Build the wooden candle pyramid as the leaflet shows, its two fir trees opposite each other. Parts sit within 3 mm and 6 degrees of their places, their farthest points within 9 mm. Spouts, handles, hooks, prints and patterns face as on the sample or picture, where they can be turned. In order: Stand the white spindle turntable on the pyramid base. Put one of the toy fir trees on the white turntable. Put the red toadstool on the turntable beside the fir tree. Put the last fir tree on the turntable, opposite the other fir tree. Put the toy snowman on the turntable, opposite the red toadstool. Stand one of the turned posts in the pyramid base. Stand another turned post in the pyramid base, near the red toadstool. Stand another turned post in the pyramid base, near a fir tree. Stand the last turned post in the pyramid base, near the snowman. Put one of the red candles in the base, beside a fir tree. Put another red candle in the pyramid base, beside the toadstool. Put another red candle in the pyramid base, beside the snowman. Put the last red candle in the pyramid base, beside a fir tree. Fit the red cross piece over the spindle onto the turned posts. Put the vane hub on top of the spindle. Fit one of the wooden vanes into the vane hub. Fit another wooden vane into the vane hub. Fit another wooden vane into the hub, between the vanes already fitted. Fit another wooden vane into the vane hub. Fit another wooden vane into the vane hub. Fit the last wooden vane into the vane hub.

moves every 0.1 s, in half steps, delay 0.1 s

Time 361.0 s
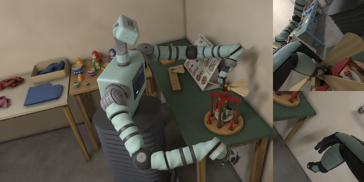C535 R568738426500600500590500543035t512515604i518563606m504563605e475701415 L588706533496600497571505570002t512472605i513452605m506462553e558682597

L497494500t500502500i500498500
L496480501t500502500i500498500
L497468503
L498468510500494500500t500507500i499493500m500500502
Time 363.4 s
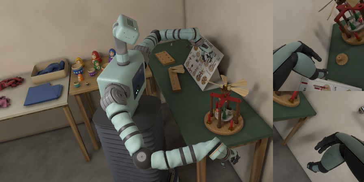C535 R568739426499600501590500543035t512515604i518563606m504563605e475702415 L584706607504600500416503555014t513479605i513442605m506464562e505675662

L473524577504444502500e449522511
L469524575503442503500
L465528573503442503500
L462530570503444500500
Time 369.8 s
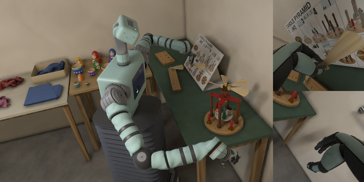C535 R568738426500600500590500543035t512515604i518563606m504563605e475701415 L568725638498600503441501419001t513470604i514450605m506463553e498675664

L542442416497526497500
L539442416499526498500
L535440414497526500500e565454469
L533440415496524498500e564500470
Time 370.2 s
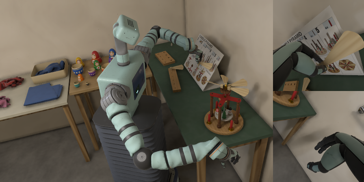C535 R568738426500600500590500543035t512515604i518563606m504563605e475702415 L577713620500600503427502432001t513470604i514450605m506463553e513662659

L531442412496524498500e570532468
L528442409497526497500
L525444409497528497500
L523440408496528498500
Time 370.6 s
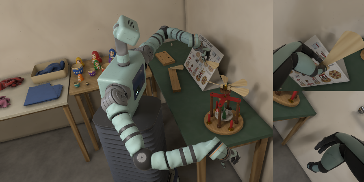C535 R568739426500600500590500543035t512515604i518563606m504563605e475702415 L583702603501600502417502445001t513470604i514450605m506463553e524667653

L519442407496528498500
L516442406497528497500t502488496m500499499
L513444406497528497500e562504433
L510446406496530498500e558506429
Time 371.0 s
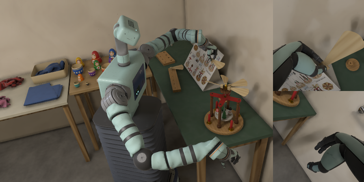C535 R568738426500600500590500543035t512515604i518563606m504563605e475702415 L589689580502600500406502466001t513470604i514450605m506462553e542668637

L507446406496530498500e552500428
L504450405496530498500e545490432
L502450405496534498500e540484426
L499454402496536498500e537496420
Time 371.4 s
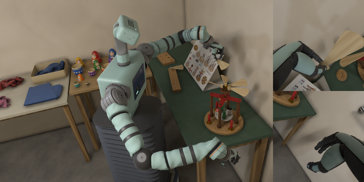C535 R568738426500600500590500543035t512515604i518563606m504563605e475701415 L591678559503600497401502489001t513470604i514450605m506462552e553666622

L498460400496538498500e533508418
L495468400496538498500e530520410
L495480403496534498500
L497494412494528499500
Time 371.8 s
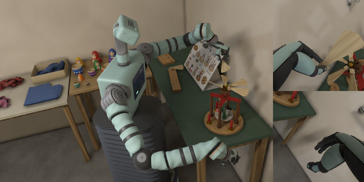C535 R568738426500600500590500543035t512515604i518563606m504563605e475701415 L591671539502600495401503514001t513470604i514450605m506462552e558666608

L499506436497518500500
L501514463
L500524487e499534480
L497536500e496544495
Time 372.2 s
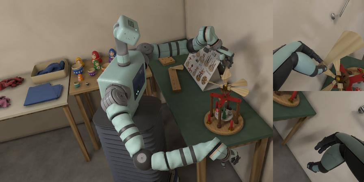C535 R568738426500600501590500543035t512515604i518563606m504563605e475701415 L591673523501600494404503528001t513470604i514450605m506462552e560672594

L498556504497500500500
L498578504
L500586503
L498582501e481570505
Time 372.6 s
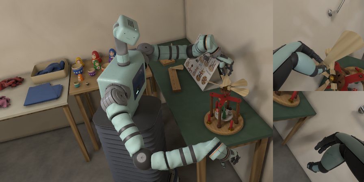C535 R568738426500600501590500543035t512515604i518563606m504563605e475701415 L591687523501600493404503528001t513470604i514450605m506462552e558685596

L496562501e483556501
L497538503
L497518503
hold
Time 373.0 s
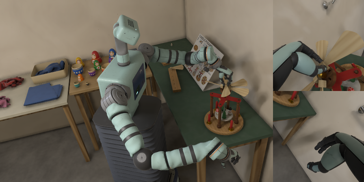C535 R568738426500600501590500543035t512515604i518563606m504563605e475701415 L591700523501600493404503528001t513470604i514450605m506462552e555694597

hold
hold
Lt503489496
hold
L498496504
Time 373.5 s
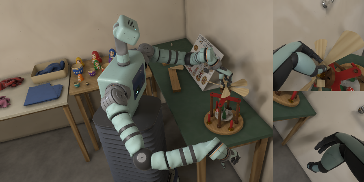C535 R568738426500600501590500543035t512515604i518563606m504563605e475701415 L591700523501600493404503528001t514470604i514450605m506462552e555694597

hold
hold
hold
L499500506502504499500
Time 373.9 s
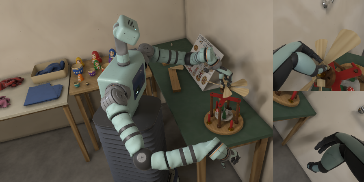C535 R568738426500600500590500543035t512515604i518563606m504563605e475701415 L591700524501600493404503528001t515470604i514450605m506462552e555694597

L501500507502508496500
L501500507503508495500
L501500507502506496500
L498502504502504499500t500489497i501512496
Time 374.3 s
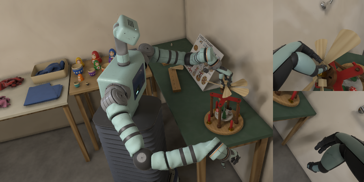C535 R568738426500600501590500543035t512515604i518563606m504563605e475701415 L591701525504600495406505532001t515470604i514450605m506462552e554695599

L497504503
L497506503
L497506503
L498504501
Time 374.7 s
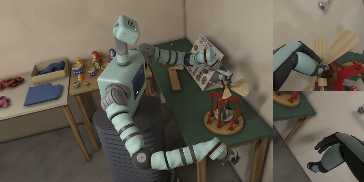C535 R568738426500600501590500543035t512515604i518563606m504563605e475701415 L591702525504600495406505534001t515470605i513451605m506462552e554696599

hold
hold
L500494503
L500488503
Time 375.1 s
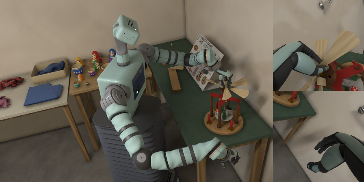C535 R568738426500600501590500543035t512515604i518563606m504563605e475701415 L591702525504600495406505534001t515470605i513451605m506462552e554695599

L498490501503502500500
L496492498507504502500
L496494495508504504500t499489496
L497496497508502504500
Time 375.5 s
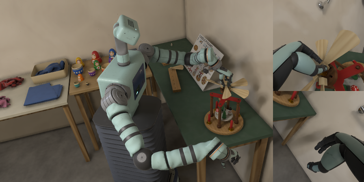C535 R568738426500600500590500543035t512515604i518563606m504563605e475701415 L591701525502600499407503535001t515470605i513451605m506462552e555693597

L497496500
hold
hold
hold
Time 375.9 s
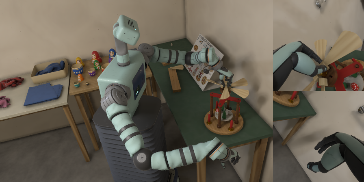C535 R568738426500600501590500543035t512515604i518563606m504563605e475701415 L591701524501600502407500536001t513470604i513451605m506462552e556692597

L497498500502496499500
L499500498503492497500
L499500498504492499500
L497500497504492499500
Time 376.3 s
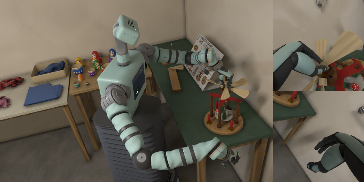C535 R568738426500600500590500543035t512515604i518563606m504563605e475701415 L591701524502600503405501533001t513470604i513451605m506462552e556691595

L497500500
L498502501
L498504504
L497506503
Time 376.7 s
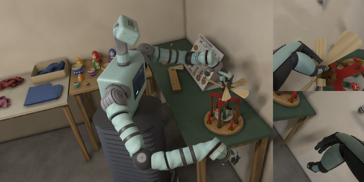C535 R568738426500600501590500543035t512515604i518563606m504563605e475701415 L591702523502600505405501530001t513470604i513451605m506462552e556691595

hold
hold
hold
L502506506499494506500
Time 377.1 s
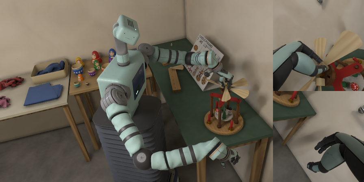C535 R568738426500600501590500543035t512515604i518563606m504563605e475701415 L591703523502600505405501530001t513470604i513451605m506462552e556692595

L504510507500490510500
L504514507501494507500
L502518506500498503500
L499518506
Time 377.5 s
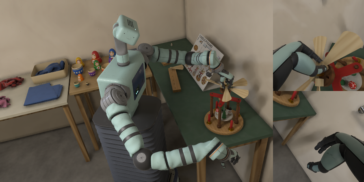C535 R568738426500600501590500543035t512515604i518563606m504563605e475701415 L592704524498600505403496526001t513470604i513451605m506462552e556691594

L498516504
L498512504
hold
hold
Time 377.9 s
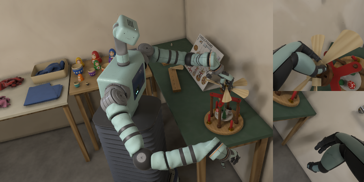C535 R568738426500600501590500543035t512515604i518563606m504563605e475701415 L592707524497600505403496526001t513470604i513451605m506462552e556693595

L500502503
L497500503
L497500503499500496500
L495500504496500493500
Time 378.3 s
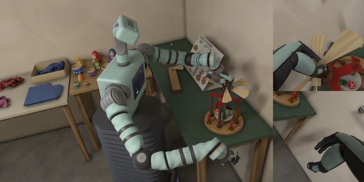C535 R568738426500600501590500543035t512515604i518563606m504563605e475701415 L592706524498600505403497526001t513470604i513450605m506462552e556693595

L494500505495500491500
L494500505495500491500
L495500504495500491500e493518504
L495500504495500491500
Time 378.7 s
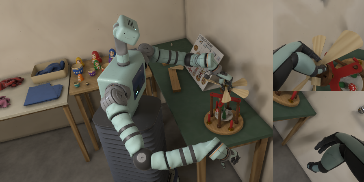C535 R568738426500600501590500543035t512515604i518563606m504563605e475701415 L591706524504600501403504526001t513470604i513450605m506462552e554695596

L495500504497500490500
L497500505498500491500
hold
L498500501499500498500
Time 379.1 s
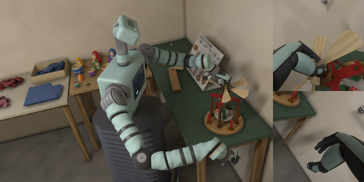C535 R568738426500600501590500543035t512515604i518563606m504563605e475701415 L591706524511599499404511525001t513470604i513450605m506462552e554697598

L498500501
hold
L498500504
Lt501487495i502514494
L499504506i503515494
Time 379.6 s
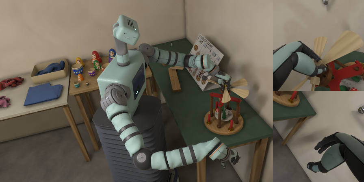C535 R568738426500600501590500543035t512515604i518563606m504563605e475701415 L591706524511599499404511525001t513470604i513451605m506462552e553697598

L501506507
L501508507
L499512506
L500512503
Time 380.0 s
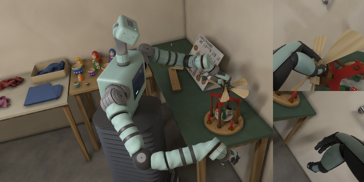C535 R567738426500600501590500543035t512515604i518563606m504563605e475701415 L591707524511599498404511525001t513470604i515451605m506462552e553698599

L500512503
hold
hold
L500504503
L498500501
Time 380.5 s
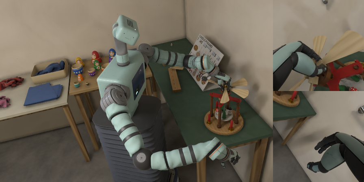C535 R567738426500600501590500543035t512515604i518563606m504563605e475701415 L591708524511599498404511525001t513470604i515451605m506462552e553698598

Lt502487496
hold
L497500503
hold
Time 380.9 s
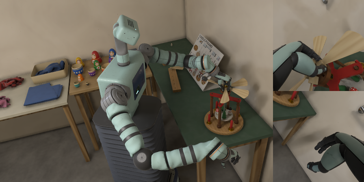C535 R568738426500600501590500543035t512515604i518563606m504563605e475701415 L591708524511599499404511525001t513470604i515451605m506462552e553698598

hold
Lt502490497i501511496
Lt501496499i500504499
Lt500501500i500499500
Lt500501500i500499500
